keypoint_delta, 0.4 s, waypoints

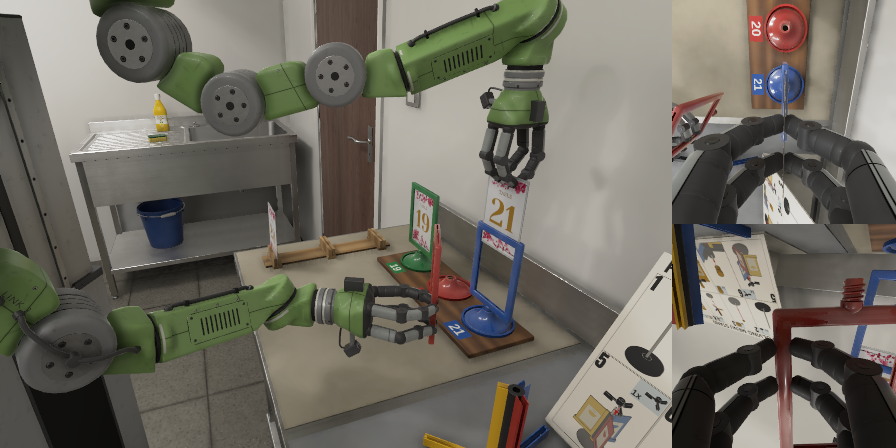R 138 398 552, 98 -1 -19, 20 10 98, 8, tips 18 -12 146, 18 11 146, -18 12 146, -18 -12 146. L 298 223 707, 0 100 0, 94 0 33, 0, tips 18 5 145, 18 -5 145, -18 -5 145, -18 5 145. Base. Camera 541, -1 40 92, 100 2 0

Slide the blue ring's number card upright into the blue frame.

R500500500501500508498499493t500522488i500469482m500470483r500529485 L500560500500500501500501501t500480487i500531480m500531479r500469479 B500500500
